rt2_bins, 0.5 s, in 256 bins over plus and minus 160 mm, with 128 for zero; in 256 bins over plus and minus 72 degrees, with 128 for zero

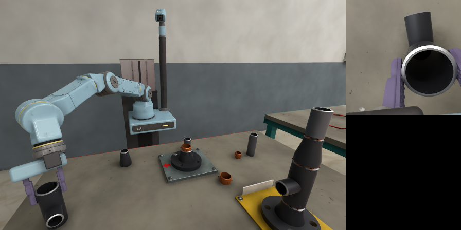R 769 -298 98, 39 17 -90, 42 -91 1, 48. Base. Camera 1163 -113 406, -91 28 -32, 29 96 0

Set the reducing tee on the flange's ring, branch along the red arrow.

0 127 130 135 128 128 128 120 128 128 128
